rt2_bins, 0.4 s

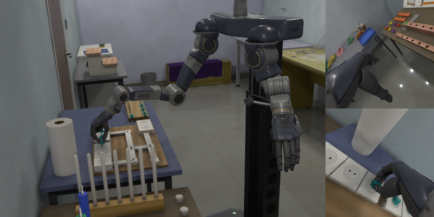R 651 -239 79, -1 0 -100, 97 -24 0, 6, tips 15 37 124, 24 58 125, 7 58 125, -11 43 56, -22 42 51. L 268 538 215, 0 0 -100, -50 -87 0, 96, tips 15 12 123, 21 -106 124, 4 -106 125, -13 -107 122, -28 -104 102. Base. Camera 1021 1361 772, -38 -87 -33, -91 42 -6

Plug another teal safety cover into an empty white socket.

0 127 128 121 128 128 129 255 128 128 128 128 128 128 128 128 128 128 128 128 128 128 128 128 128 128 128 128 128 0 128 128 128 128 128 128 128 128 128 128 128 128 128 128 128 128 128 128
